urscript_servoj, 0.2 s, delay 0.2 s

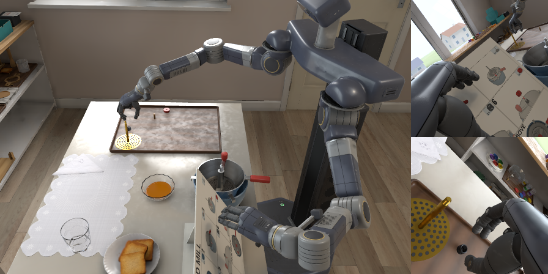R joints 49 82 -96 56 64 -46 30, 674 -411 92, 3 -8 -100, 98 -21 5, 33, tips 15 22 125, 23 71 125, 6 71 125, -10 41 66, -21 39 60. L joints 69 61 -38 60 105 -104 -65, 473 407 221, 15 -48 -87, -51 72 -48, 96, tips 15 12 123, 21 -106 124, 4 -106 125, -13 -107 122, -28 -104 102. Torso joints 514. Base. Camera 771 953 992, -25 -75 -61, -95 31 2
servoj([0.8511, 1.4325, -1.6841, 0.9819, 1.1157, -0.7959, 0.5273]) # right
rq_move(167) # right
set_thumb([0.015, 0.022, 0.125]) # right
set_index([0.023, 0.071, 0.125]) # right
set_middle([0.006, 0.071, 0.125]) # right
set_ring([-0.010, 0.041, 0.066]) # right
set_little([-0.021, 0.039, 0.060]) # right
servoj([1.2001, 1.0594, -0.6648, 1.0523, 1.8266, -1.8095, -1.1265]) # left
rq_move(0) # left
set_thumb([0.015, 0.012, 0.123]) # left
set_index([0.021, -0.106, 0.124]) # left
set_middle([0.004, -0.106, 0.125]) # left
set_ring([-0.013, -0.107, 0.122]) # left
set_little([-0.028, -0.104, 0.102]) # left
set_torso([0.514])
set_base([0.000, 0.000, 0.0000])

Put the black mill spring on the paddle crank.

servoj([0.7903, 1.3747, -1.6339, 0.7895, 1.1998, -0.7864, 0.4546]) # right
rq_move(166) # right
set_ring([-0.010, 0.041, 0.065]) # right
set_base([0.000, 0.000, -0.0001])
